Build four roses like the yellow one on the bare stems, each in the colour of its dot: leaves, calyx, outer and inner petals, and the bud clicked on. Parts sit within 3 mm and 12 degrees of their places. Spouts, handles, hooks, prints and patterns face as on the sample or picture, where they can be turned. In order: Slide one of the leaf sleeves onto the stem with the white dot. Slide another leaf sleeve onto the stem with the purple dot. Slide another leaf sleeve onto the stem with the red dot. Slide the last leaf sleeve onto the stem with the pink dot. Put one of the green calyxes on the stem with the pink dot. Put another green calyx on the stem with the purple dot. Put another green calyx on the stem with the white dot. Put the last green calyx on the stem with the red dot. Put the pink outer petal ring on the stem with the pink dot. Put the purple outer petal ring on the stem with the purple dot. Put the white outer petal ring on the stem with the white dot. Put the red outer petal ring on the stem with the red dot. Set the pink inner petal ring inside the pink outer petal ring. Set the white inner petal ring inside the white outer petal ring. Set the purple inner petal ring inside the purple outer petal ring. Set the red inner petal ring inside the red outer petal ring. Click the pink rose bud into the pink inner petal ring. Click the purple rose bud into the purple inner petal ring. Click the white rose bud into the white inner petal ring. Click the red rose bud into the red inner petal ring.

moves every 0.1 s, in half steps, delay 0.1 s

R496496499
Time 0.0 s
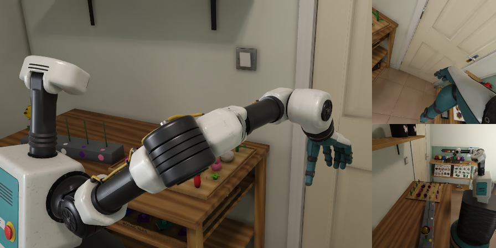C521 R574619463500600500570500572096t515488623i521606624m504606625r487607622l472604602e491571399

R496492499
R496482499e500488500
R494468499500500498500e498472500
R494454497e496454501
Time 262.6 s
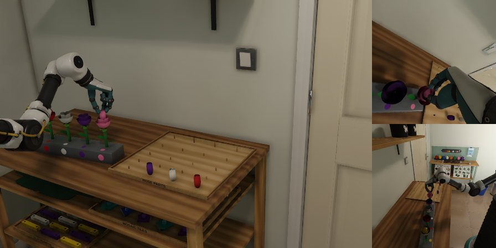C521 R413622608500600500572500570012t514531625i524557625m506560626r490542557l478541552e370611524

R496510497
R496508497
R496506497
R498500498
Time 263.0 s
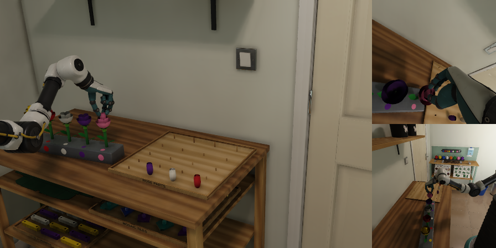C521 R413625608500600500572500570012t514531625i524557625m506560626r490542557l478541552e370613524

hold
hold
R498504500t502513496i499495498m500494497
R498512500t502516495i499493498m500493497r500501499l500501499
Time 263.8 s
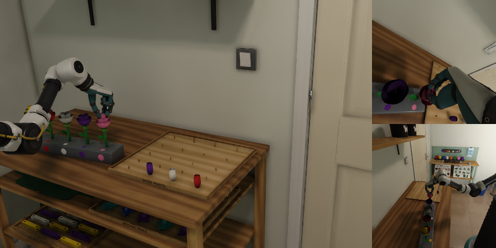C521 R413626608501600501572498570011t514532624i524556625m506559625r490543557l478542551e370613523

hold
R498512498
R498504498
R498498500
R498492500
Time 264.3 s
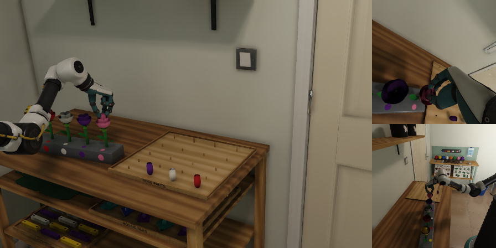C521 R413626608500600501572499570011t514532624i524556625m506559625r490543557l478542551e370613523

R498490498
hold
hold
Rt502512497i498495498m500495498
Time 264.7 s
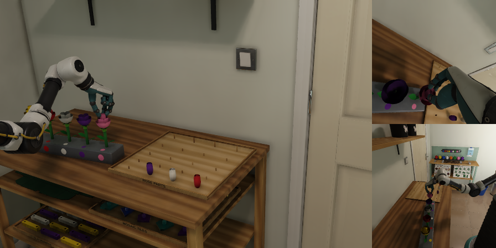C521 R413626608500600500572500570011t514532624i524556626m506559625r490543557l478542551e370613523

R498494498t501504499i499498499m500498499
Rt500499500i500501500m500501500
Rt500497500i500503500m500503500
Rt500496500i500505500m500506500
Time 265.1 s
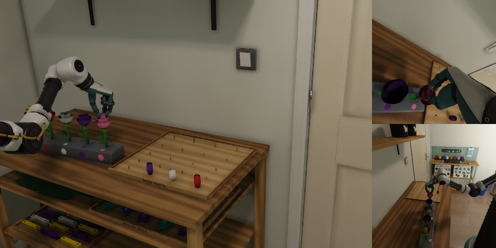C521 R413625608500600500572500570015t514529625i524557626m506560626r490543557l478542551e370613523

Rt500490500i500514500m500511500r500499502l500498503
Rt501492500i500512500m500508500r500498507l500499503
Rt501497500i500508500r500498506l501498505
Rr500499503l501499502
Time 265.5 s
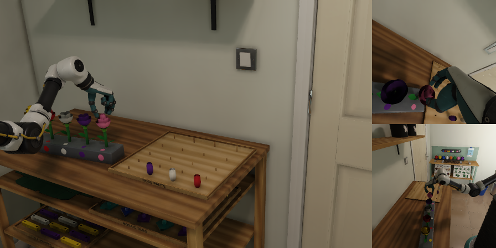C521 R413625608500600500572500570034t515521625i524570626m506570626r490541562l478540555e370613523

Rt500502500r500500502l500500502
R496494499r500500502l500500502
R496482497
R498466498r500500502
R503456492r500500502l501500502
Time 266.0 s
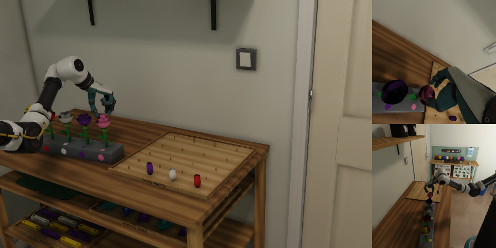C521 R413624608500600500572500570033t515523625i524570626m506570626r490540564l478540557e370612524

R510458487500498500500
R525478474500492500500
R539504462500486500500
R553528448500476500500l500499500
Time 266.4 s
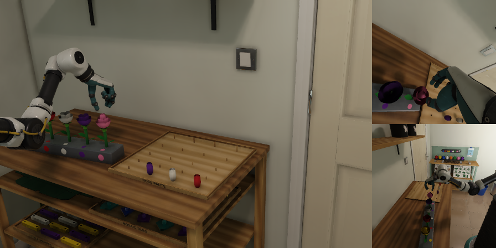C521 R416618606500600500570499571033t515523625i524570626m506570626r490540566l479540559e373611524

R560540441500466500500
R561542439500462500500
R558538443500460500500
R553534446500460500500
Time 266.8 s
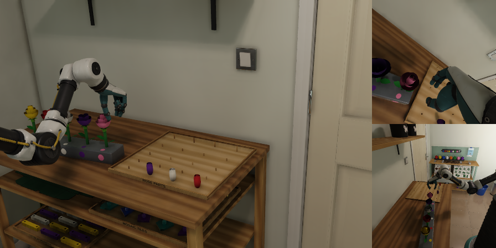C521 R429626593500600500551500586033t515523625i524570626m506570626r490540566l479539559e391621508

R551534448500460500500
R551534450500460500500
R551534450500462500500
R553536446500460500500
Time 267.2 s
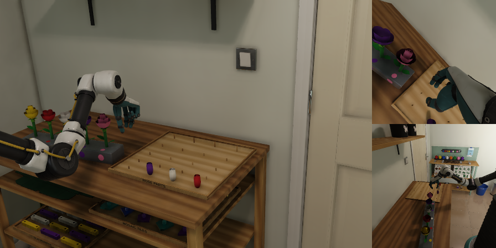C521 R439633585501600500528500596033t515523625i524570626m506570626r490540566l479539559e403621497

R554536444502462502500
R558538443502464502500
R558542443500466500500
R546546453500472500500
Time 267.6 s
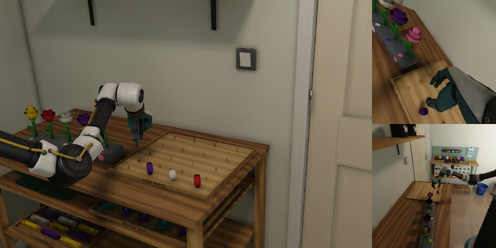C521 R451641574500600500502500600033t515523625i524570626m506570626r490540566l479539559e416617482

R530544468500482500500
R513534484
R503522492500498500500
hold
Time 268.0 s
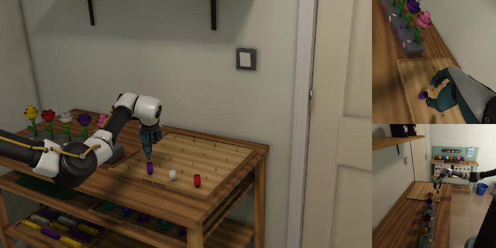C521 R458651567500600500488500599033t515523625i524570626m506570626r490540566l479539559e420614477

R496502497
hold
hold
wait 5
R498508498
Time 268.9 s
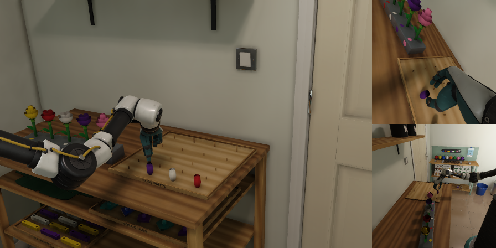C521 R458652567500600500488500599033t515523625i524570626m506570626r490540566l479539559e420615476

R496520497
R496526497
R496524497
R496518497
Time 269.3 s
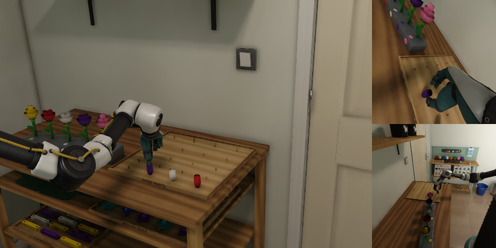C521 R458657566500600500488500599033t515523625i524570626m506570626r490540566l479539559e419616477

R496510499
R498502500
hold
hold
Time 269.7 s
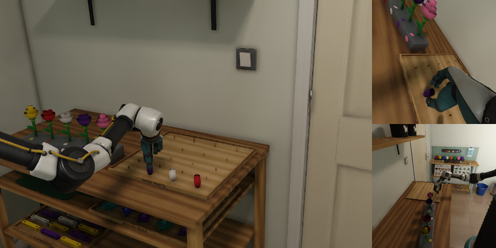C521 R458660566500600500488500599033t515523625i524570626m506570626r490540566l479539559e418617477

hold
Rt500507500i500494500m500495500
hold
Ri500494500m500494500
Rt500506500i500494500m500494500
Rt500505500i500494500m500494500
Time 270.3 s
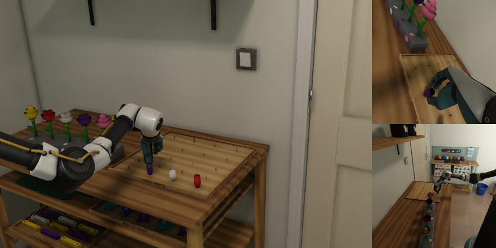C521 R458659567500600500488500599021t515529625i524565626m506565626r490540566l479539559e418617477

Rt500505500i500494500m500494500
Rt500501500i500494500m500499500
Rt500506498i499498499m500498499r500500499
Rt501511497i499497499m500497498r500500497l500501498
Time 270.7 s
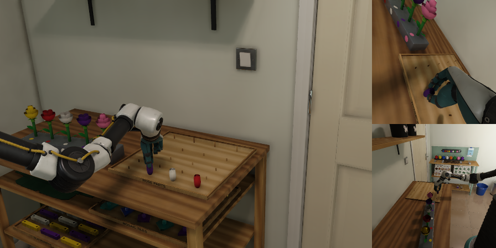C521 R458659566500600500488500599014t515531625i524559626m506560626r490540566l479539559e418617477

Rt501510497i499499498l501500497
R496488497t501507498r500500497
R496474497i499497499r500500497l501501498
R496452501t500505498l500501498
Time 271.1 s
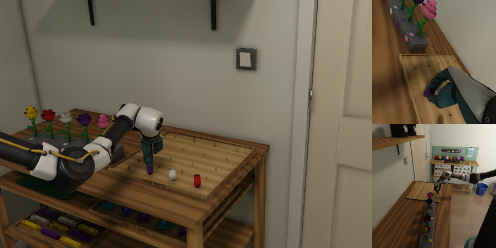C521 R458659566500600500488500599013t515533625i524560625m506561626r490540563l479539557e418617477

R491430505500502500500t500506498r500501498
R475414514500508500500
R457412529500516500500r500501498l500501499
R438414543500522500500
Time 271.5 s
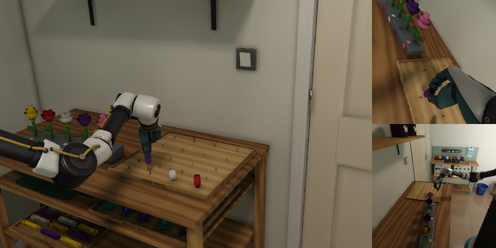C521 R457647568500600500490500599013t515532624i524560626m506561625r490541561l479540555e420614477

R431416551500528500500i500496499
R428416553500532500500t500508498r500501499l500500499
R429418551500536500500r500501498
R429416551500538500500l500500499
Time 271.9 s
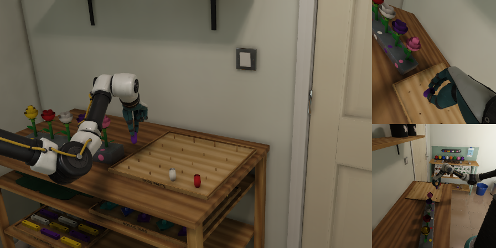C521 R444631577500600500508500600013t515532624i524560626m506561625r490542559l478541554e414617488

R429416551500538500500m500496498
R429424551500538500500
R426434553500538498500
R420454558498538498500
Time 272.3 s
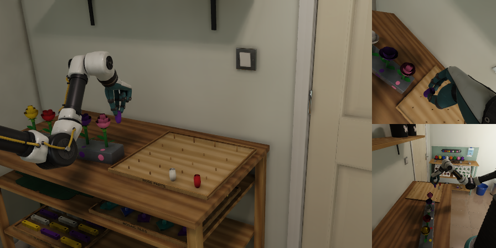C521 R430615588499600501534500594013t515533624i524559626m506561625r490542558l478541553e397616508

R415476561498536498500
R408490566500536500500
R405496570500534500500
R408498566500530498500
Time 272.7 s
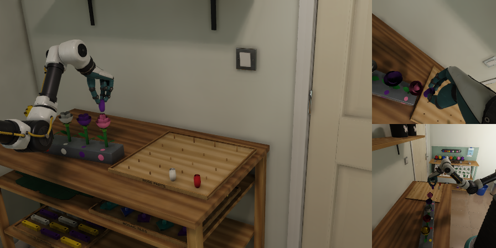C521 R413609601500600500557500582013t515533624i524559626m507561625r490542558l478541553e375611523

R417500559500524498500
R431510549500520498500
R452524535500514500500
R468532519500508500500
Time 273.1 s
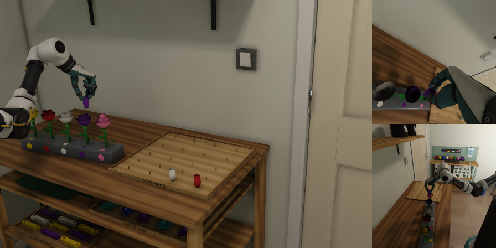C521 R397610613500600500571500570012t515533624i524559626m507561625r490542558l478541553e359603530

R485528508
R494516501
hold
hold
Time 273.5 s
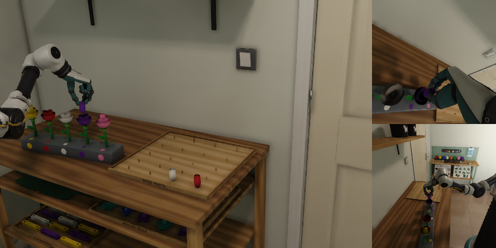C521 R393616616500600500574500567012t515533624i524559626m507561625r490542558l478541553e356603530

hold
hold
hold
Rt501508498i499496498l501500499
hold
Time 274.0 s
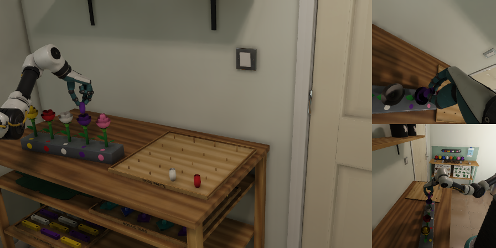C521 R393616616500600500574500568012t515533624i524559626m507561625r490542558l478541553e356604530

hold
hold
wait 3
R498498498
R498500498
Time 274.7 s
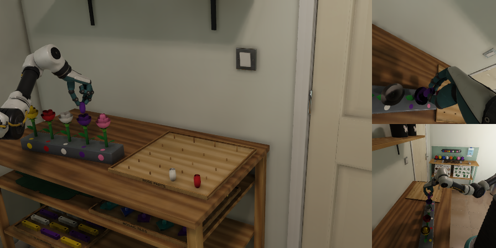C521 R393616616500600500574500568012t515532624i524559625m507560625r490542558l479541552e356604530

R498504498
R498508498
R498508498
R496508497
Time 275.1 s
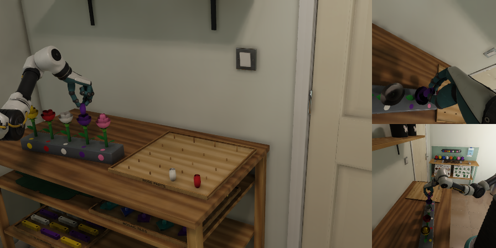C521 R393618616500600500574500568012t515532624i524559625m507560625r490542558l479541552e356605530

R496508497
R496510497
R498510498
R498510498
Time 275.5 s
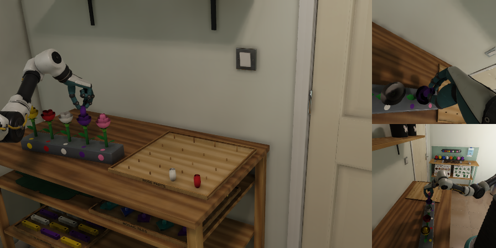C521 R393621616500600500574500568012t515532624i524559625m507560625r490542558l479541552e356606529

R498508498
R496508497
R496508497
R496508497
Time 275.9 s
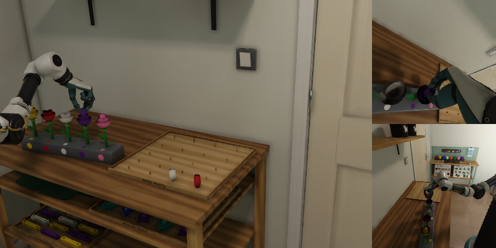C521 R393623616500600500574500568012t515532624i524559625m507560625r490542558l479541552e356607529

R498508498
R498510498
R498506500
hold
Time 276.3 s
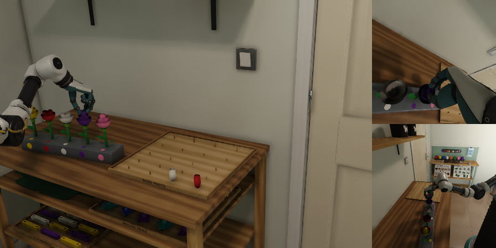C521 R393625616500600500574500568012t515532624i524559625m507560625r490542558l479541552e356608528

hold
hold
R498502498t502512497i499494499m499495499
R498506498t502515496i498493498m499494498r500501499
R496510497i498492498l500501499
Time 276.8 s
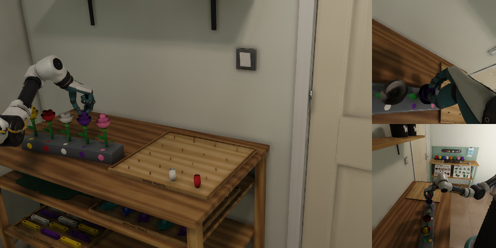C521 R393626616500600500574500567012t515533624i524559625m506560625r490542558l479541552e356608528

R496514497t502515495
R498518498i499492497r499500499
R498522498
hold
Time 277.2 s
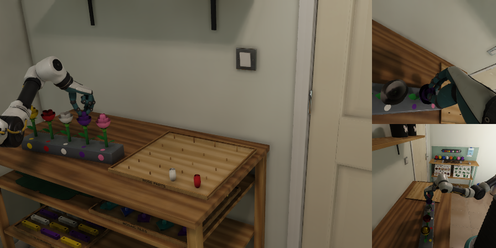C521 R393626616501600501574499567011t515533624i524559625m506560625r490543556l478542551e356609528

hold
R498512498
R498504498
R498498498
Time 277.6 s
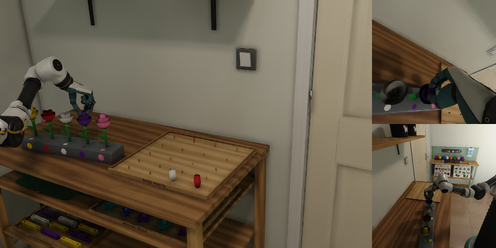C521 R393626616500600501574499567011t516533624i524559625m506560625r489543556l478542551e356609528

R496492497
R496492497
hold
hold
